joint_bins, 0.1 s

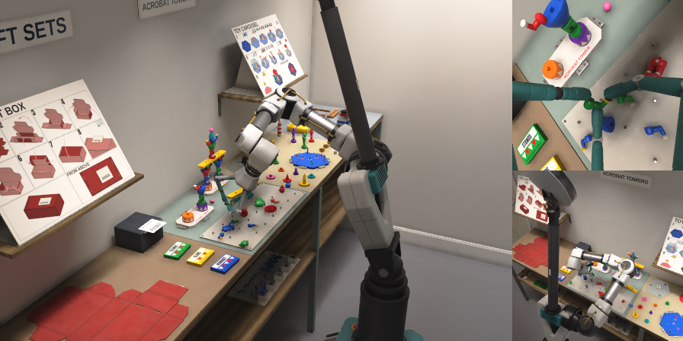R joints 131 15 -94 112 -102 94 90, 572 48 58, 55 -10 -83, -83 -15 -53, 20, tips 0 -16 166, 14 8 167, -14 8 167. Torso joints 127. Camera -229 1682 1002, 35 -84 -40, -92 -39 0

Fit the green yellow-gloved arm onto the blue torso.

131 129 125 132 121 127 119 7 128 128 128 127 129 128 128 128 128 128
